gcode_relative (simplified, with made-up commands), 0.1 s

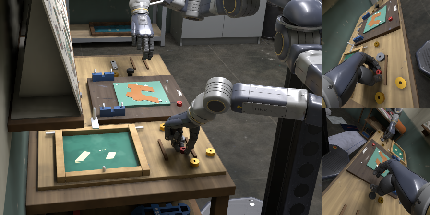R 402 -247 110, 0 0 -100, 2 100 0, 30, tips 15 25 124, 24 70 126, 6 69 125, -10 40 66, -22 39 59. L 392 252 28, 0 1 -100, -48 87 0, 12, tips 15 -32 124, 24 -61 125, 6 -57 126, -10 -40 66, -21 -39 59. Base. Camera 733 1335 727, -22 -86 -46, -97 22 5

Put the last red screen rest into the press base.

T1 G91 G1 X0.0 Y0.0 Z0.0 A0.0 B0.0 C0.0 S29.9
T2 G91 G1 X0.0 Y0.0 Z0.0 A0.0 B0.0 C0.0 S0.0
T2 M100 (thumb) 0.0 1.8 0.2
T2 M100 (index) 0.1 -4.2 0.1
T2 M100 (middle) 0.0 -2.9 -0.8
